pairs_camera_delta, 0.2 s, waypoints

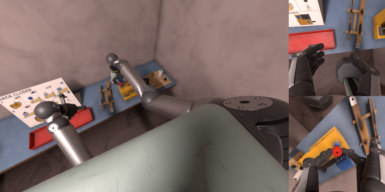R -196 -100 790, 0 52 85, -100 -7 5, 20, tips 0 -20 145, 23 89 140, 0 18 147, -23 90 140. L -434 95 632, -13 15 98, 94 -28 17, 68, tips 0 44 145, 23 -42 147, 0 -42 147, -23 -42 147. Base. Camera 842, 0 -52 -85

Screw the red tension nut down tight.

R: position x=+1 y=-1 z=+0 rotation rx=+0.0 ry=+21.9 rz=+35.8 grip=-15 thumb thumb_x=+0 thumb_y=+10 thumb_z=-3 index index_x=+0 index_y=-5 index_z=+3 middle middle_x=+0 middle_y=-16 middle_z=-6 ring ring_x=+0 ring_y=+0 ring_z=+1 | L: position x=+0 y=+0 z=+0 rotation rx=-0.5 ry=-0.7 rz=+0.1 grip=+1 thumb thumb_x=+0 thumb_y=+1 thumb_z=+0 index index_x=+0 index_y=+0 index_z=+0 middle middle_x=+0 middle_y=+0 middle_z=+0 ring ring_x=+0 ring_y=+0 ring_z=+0 | base forward=+1 left=+0 turn_left=+0.0
